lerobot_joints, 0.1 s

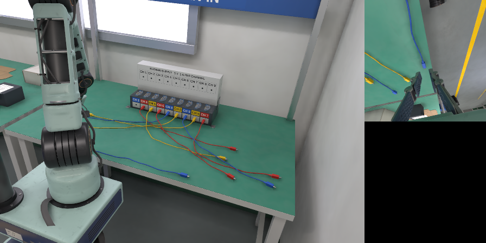R joints -37 17 -6 133 65 30 -118, 323 316 70, 0 49 -87, -100 -2 -1, 26. Torso joints 290. Base. Camera -407 -434 674, 82 26 -50, 34 -94 6
{"j1.pos": -36.9, "j2.pos": 17.1, "j3.pos": -6.2, "j4.pos": 133.0, "j5.pos": 65.3, "j6.pos": 29.9, "j7.pos": -118.4, "grip.pos": 19, "t1.pos": 290.3, "forward.pos": 0.0, "left.pos": 0.0, "turn_left.pos": 0.0}

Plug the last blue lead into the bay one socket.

{"j1.pos": -36.7, "j2.pos": 17.4, "j3.pos": -6.1, "j4.pos": 133.1, "j5.pos": 65.9, "j6.pos": 29.8, "j7.pos": -119.0, "grip.pos": 19, "t1.pos": 290.2, "forward.pos": 0.0, "left.pos": 0.0, "turn_left.pos": 0.0}
